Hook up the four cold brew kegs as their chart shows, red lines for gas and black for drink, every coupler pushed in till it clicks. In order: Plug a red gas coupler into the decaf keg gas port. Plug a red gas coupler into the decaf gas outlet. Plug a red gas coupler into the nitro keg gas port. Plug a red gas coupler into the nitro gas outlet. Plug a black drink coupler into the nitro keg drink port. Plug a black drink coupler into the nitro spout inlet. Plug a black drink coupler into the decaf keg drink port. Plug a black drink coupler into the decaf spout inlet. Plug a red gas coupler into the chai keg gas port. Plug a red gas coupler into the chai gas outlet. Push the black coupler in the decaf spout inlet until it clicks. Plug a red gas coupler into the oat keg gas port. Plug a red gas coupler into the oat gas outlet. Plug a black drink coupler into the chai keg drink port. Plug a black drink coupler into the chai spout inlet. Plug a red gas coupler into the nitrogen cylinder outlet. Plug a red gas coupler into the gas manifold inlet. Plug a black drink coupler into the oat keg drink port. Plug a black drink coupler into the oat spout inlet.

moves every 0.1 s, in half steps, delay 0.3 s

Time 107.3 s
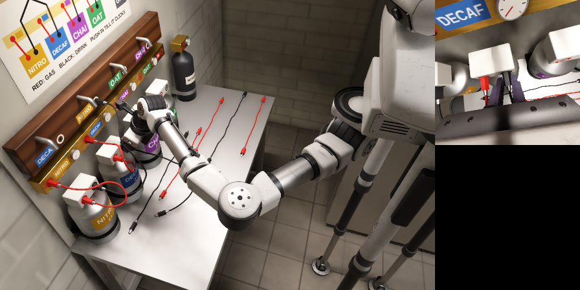C547 R419693428449584517532500595020e505658349

R508486496500496500500
R523466492500492500500
R540452484500484500500
R557452479500478500500
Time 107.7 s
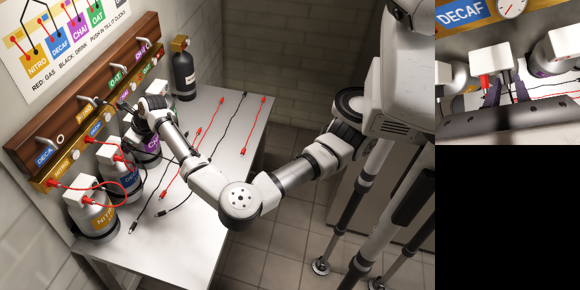C547 R420692427449585516531500595028e505658348

R568472470500472500500e525472468
R577498464500466500500e529482462
R580518459500464500500e530494465
R579522460502462501500e529502466
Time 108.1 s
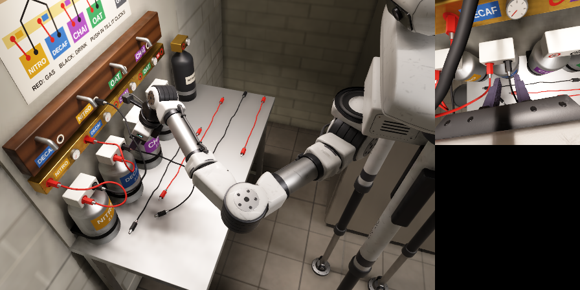C547 R430684423447584509517500598028e508653344

R574534461501462498500e522512476
R566536466501462498500e514512483
R555548468500462500500e507516490
R543556474500462500500
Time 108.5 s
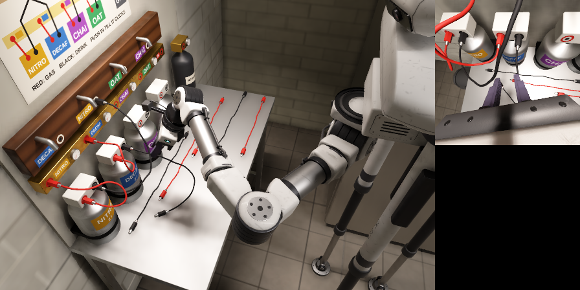C547 R446688415446584496492500600028e514653337

R529566476500462500500
R517572483500464500500
R508582486500464500500e485538521
R498586489500464500500e483540525
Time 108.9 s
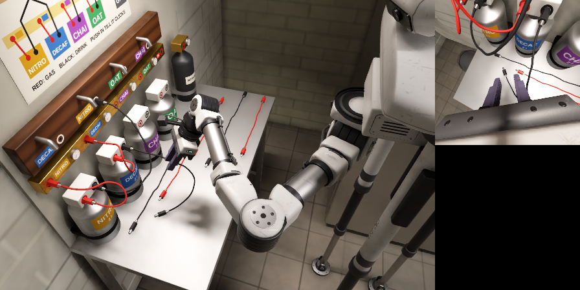C547 R455698409449584482466500594028e515658336

R492590490500464500500e481544531
R492590490500464500500e484552530
R493578493500468500500e487544525
R496562495500474500500
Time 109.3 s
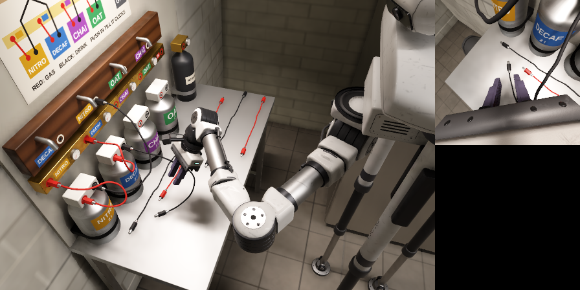C547 R455715407455584469443500582028e512666340

R498540496500484500500
R498518499
hold
hold
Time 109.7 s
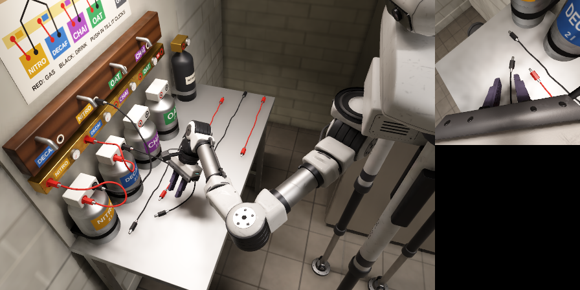C547 R454728406462584461429500571028e510674345

hold
hold
hold
R493512495500510500500
R484524491500522500500
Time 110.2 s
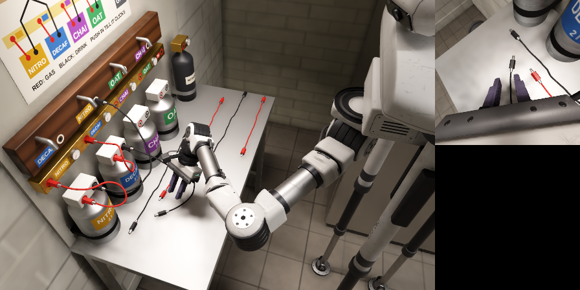C547 R454729406462584461429500570028e510674345

R479534488500530500500
R476538486500534500500
R475542487500534500500e522494472
R473544486500534500500
R473542486500524500500
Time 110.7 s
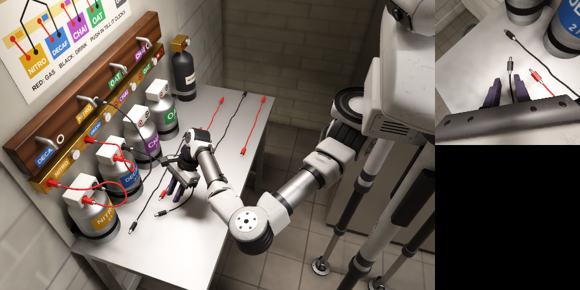C547 R451734404457584467440500580028e514675341

R476540488500514500500
R480534491500506500500
R484528491
R489516495
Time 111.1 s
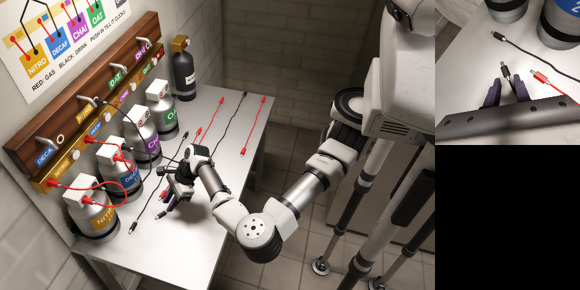C547 R445742401451584476457501590028e517675338

hold
hold
R502500501500500500472
hold
